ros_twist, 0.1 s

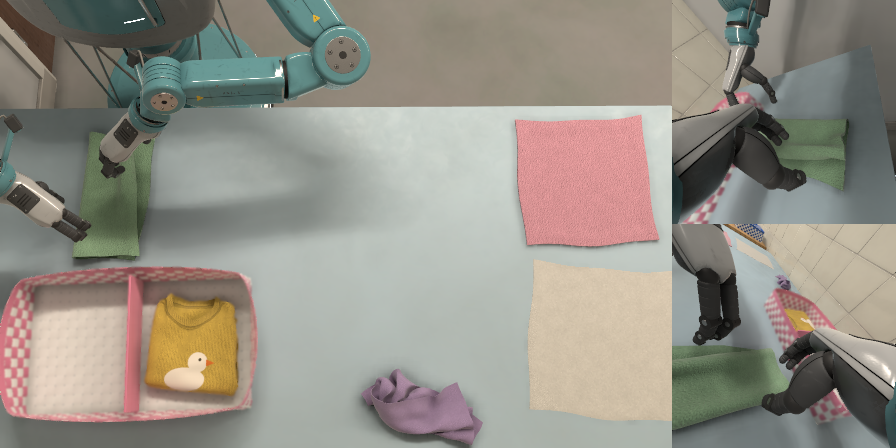R 510 -53 869, -7 13 -99, 71 70 4, 54, tips 15 12 124, 21 81 125, 4 81 125. L 396 47 868, -10 -10 -99, -68 73 0, 54, tips 15 -12 125, 21 -81 126, 4 -82 125. Base. Camera 818 418 2042, -23 0 -97, 1 100 0

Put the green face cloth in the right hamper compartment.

right_twist: {linear: {x: -0.044, y: -0.016, z: -0.010}, angular: {x: 0.07, y: 0.02, z: -0.60}}
right_gripper: {position: 0.054}
right_thumb: {thumb_x: 0.000, thumb_y: 0.000, thumb_z: 0.000}
right_index: {index_x: 0.000, index_y: 0.000, index_z: 0.000}
right_middle: {middle_x: 0.000, middle_y: 0.000, middle_z: 0.000}
left_twist: {linear: {x: 0.037, y: 0.000, z: -0.012}, angular: {x: -0.10, y: 0.05, z: 0.50}}
left_gripper: {position: 0.054}
left_thumb: {thumb_x: 0.000, thumb_y: 0.000, thumb_z: 0.000}
left_index: {index_x: 0.000, index_y: 0.000, index_z: 0.000}
left_middle: {middle_x: 0.000, middle_y: 0.000, middle_z: 0.000}
cmd_vel: {linear: {x: 0.000, y: 0.000}, angular: {z: 0.00}}
